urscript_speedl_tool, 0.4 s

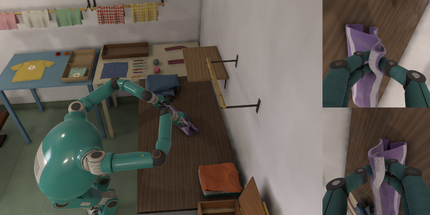R 106 1264 1256, 55 73 41, -59 68 -43, 2, tips 0 -11 144, 12 8 146, -12 8 146. L -14 1261 1419, 56 73 39, 59 -68 44, 2, tips 0 10 144, 12 -9 146, -12 -9 146. Base. Camera 2170, -3 67 74, 100 5 0

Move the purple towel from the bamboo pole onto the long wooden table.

speedl(in_tool([0.000, 0.069, 0.000, 0.04, -0.01, -0.01]), a=5) # right
rq_move(255) # right
set_thumb([0.000, 0.000, 0.000]) # right
set_index([0.000, 0.000, 0.000]) # right
set_middle([0.000, 0.000, 0.000]) # right
speedl(in_tool([0.001, -0.067, -0.001, -0.05, -0.01, -0.01]), a=5) # left
rq_move(255) # left
set_thumb([0.000, 0.000, 0.000]) # left
set_index([0.000, 0.000, 0.000]) # left
set_middle([0.000, 0.000, 0.000]) # left
set_base([0.000, 0.000, 0.000])
